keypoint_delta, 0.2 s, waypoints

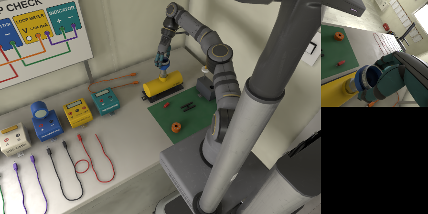R 17 692 849, -1 100 1, -53 0 -85, 58, tips 13 4 105, 17 77 106, 3 73 106. Base. Camera 882, 0 77 64, 100 0 0

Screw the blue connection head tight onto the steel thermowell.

R500500499498501496506501502t500504500i500498500m500501500 B500500500
